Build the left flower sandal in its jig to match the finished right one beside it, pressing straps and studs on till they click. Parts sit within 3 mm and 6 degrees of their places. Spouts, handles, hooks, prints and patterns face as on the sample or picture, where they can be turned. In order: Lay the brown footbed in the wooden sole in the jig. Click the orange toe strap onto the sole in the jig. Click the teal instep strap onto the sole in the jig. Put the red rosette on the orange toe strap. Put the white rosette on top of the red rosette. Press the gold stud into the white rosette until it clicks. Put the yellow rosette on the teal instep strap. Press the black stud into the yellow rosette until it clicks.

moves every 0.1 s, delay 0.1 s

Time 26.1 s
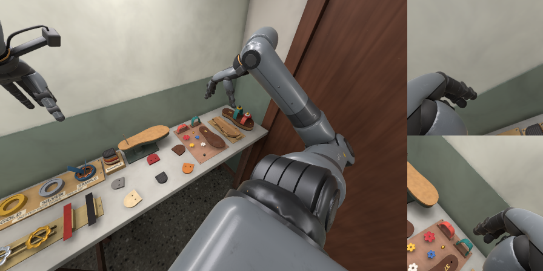C544 R521572370500600499423500564096t517487622i529606624m506607625r482607621e594579311 L407551324500600500577500436096t517513622i529394623m506393625r482393621e405519222

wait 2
Rr501490501
Rr504458495
Rr505437468
Rr504449449
Rr501477454
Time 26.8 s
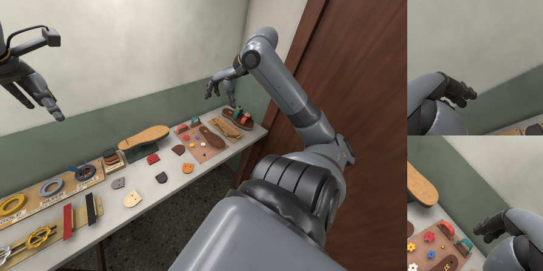C544 R521572370500600499423500564096t517487622i529606624m506607625r487550603e594579310 L407551324500600500577500436096t517513622i529394623m506393625r482393621e405519222

hold
hold
R500501500500499500500r500500497
R498507502500495500500t500506502i499494501m500494500
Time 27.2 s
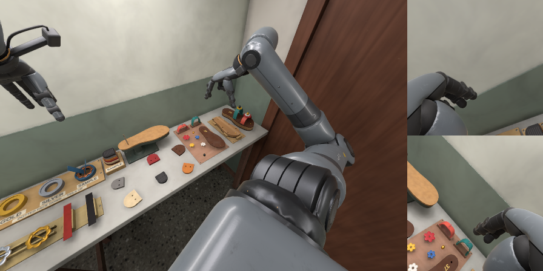C544 R521572370500600499423500564096t517487622i529606624m506607625r487540568e594579310 L407551324500600500577500436096t517513622i529394623m506393625r482393621e405519223

R496514505500490500500t500511502i499489501m500488500
R494519508500485500500t500512502i499488501m500488500
R493521509500483500500t500512500i499488500m500488500
R493522509500482500500t500509500i499490500m500489500
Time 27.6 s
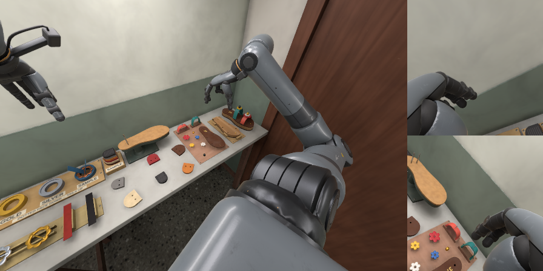C544 R519578372500600499414501550079t517499624i528594625m506595625r487540566e593581311 L407551324500600500577500436096t517513622i529394623m506393625r482393621e405519223

R493522508500482501500t500508499i500496500m500495500
R493523508500483501500t500504500i500497500m500496500
R493523509501483500500t500503500i500498500
R493522509501482500500t500514500i499491500m500491499r500501498
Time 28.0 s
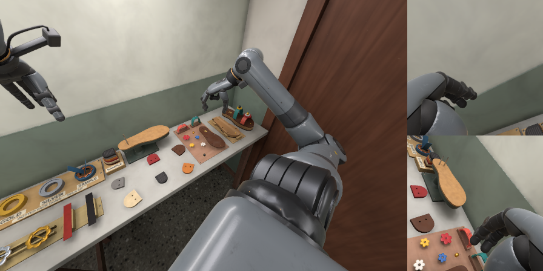C544 R516588376500600499403500526063t517507624i527586625m506587625r487540566e590582314 L407551324500600500577500436096t517513622i529394623m506393625r482393621e405519223

R493522508500482500500t500503500i500499500m500498500r500501500
R494523509500483500500t500498500i500502500m500501500r500500501
R494523509500483500500
R493522509500482500500t500496500
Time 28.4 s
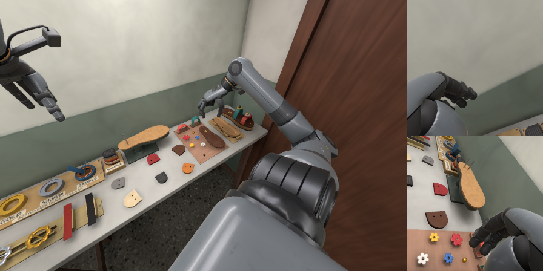C544 R514598380500600499400500500057t517511624i527584625m506584624r487540566e586582318 L407551324500600500577500436096t517513622i529394623m506393625r482393621e405519223

R493522508500482500500
R493523508500483500500
R494523507501483500500
R495524506501482500500e487498512
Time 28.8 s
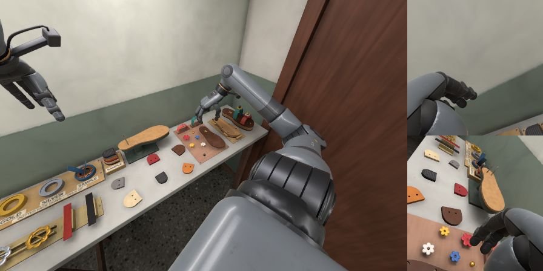C544 R511608383501600499404500474060t517509624i527585625m506585624r487540567e580582324 L407551324500600500577500436096t517513622i529394623m506393625r482393621e405519223

R497523505500483500500e487499511
R498521503500487500500e490501507
R499517501500491500500
R500510499500495500500
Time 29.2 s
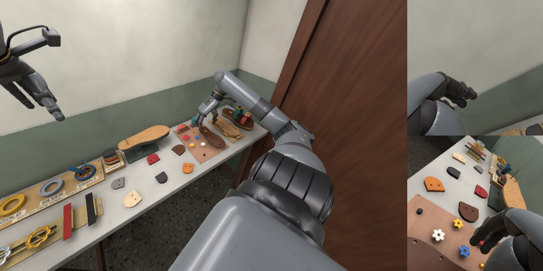C544 R510617385501600499412500453060t517509624i527585625m506585624r487540567e576582327 L407551324500600500577500436096t517513622i529394623m506393625r482393621e405519222

hold
hold
R500499500
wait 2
R500508500
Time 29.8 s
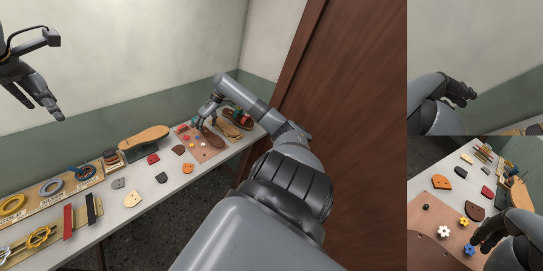C544 R510619385501600499413500450060t517509624i527585625m506585624r487540567e576582328 L407551324500600500577500436096t517513622i529394623m506393625r482393621e405519223

R500516501
R500521501
R500521500501500501500
R500516500
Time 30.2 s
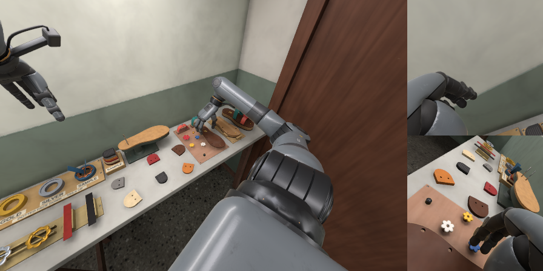C544 R510626385500600499413500450060t517509624i527585625m506585624r487540567e575585326 L407551324500600500577500436096t517513622i529394623m506393625r482393621e405519222

R500511500
hold
R500501499
Rt500502500i500498500m500497500
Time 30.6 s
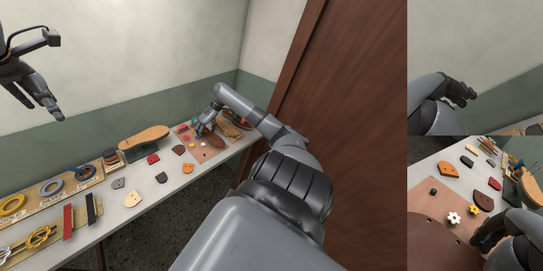C544 R510630385500600500413500450060t517509624i527585625m506585624r487540567e575586326 L407551324500600500577500436096t517513622i529394623m506393625r482393621e405519223

Rt500504500i500496500m500495500
R500500500i500496500m500495500
Rt500504500i500495500m500495500
Rt500503500i500495500m500495500
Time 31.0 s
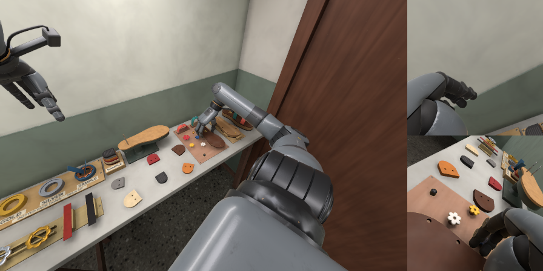C544 R510630385500600500413500450052t517512624i527581625m506580624r487540567e575586326 L407551324500600500577500436096t517513622i529394623m506393625r482393621e405519223

Rt500504500i500495500m500495500
Rt500499500i499495500m500501500
Ri500499500m500499500
Rt500506499i500498499m500497499r500500499
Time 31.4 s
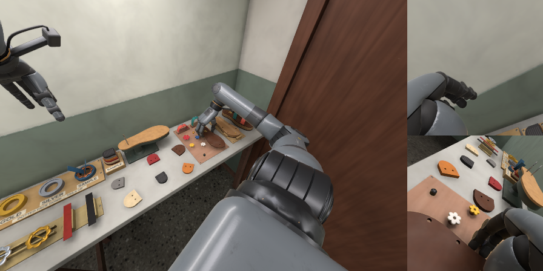C544 R510630385500600500413500450049t517512624i526577625m506578625r487540567e575586326 L407551324500600500577500436096t517513622i529394623m506393625r482393621e405519223

Rt501514498i500495499m500493498r500500497
Rt501518498i499493499m500492498
Rt501515498r500500497
Rt501516498i499491499m500491499r500500497
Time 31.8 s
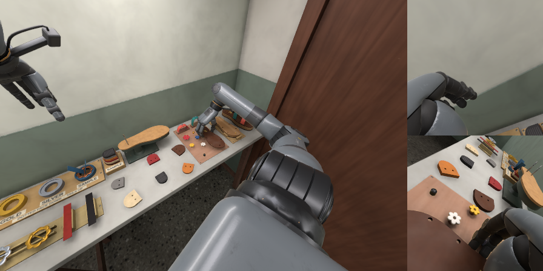C544 R510630385500600500413500450045t517515624i526577625m506576624r487540564e575586326 L407551324500600500577500436096t517513622i529394623m506393625r482393621e405519223

Rr500500497
Rr500500497
R500499500
R500495500m500492498r500501497
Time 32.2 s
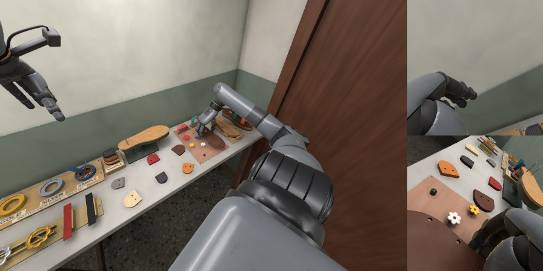C544 R510630385500600500413500450045t517514624i526576625m506576625r487540560e575586326 L407551324500600500577500436096t517513622i529394623m506393625r482393621e405519223

R501491500
R503487503500500499500
R508485507499500499500r500501498
R517485516498500499500
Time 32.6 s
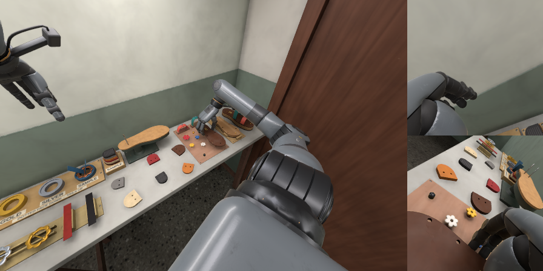C544 R511625387501600499413500450045t517514624i526576625m506576625r487541557e575584327 L407551324500600500577500436096t517513622i529394623m506393625r482393621e405519223

R526488524498500498500
R533490530497500498500
R535492531497500498500
R531494528498500498500
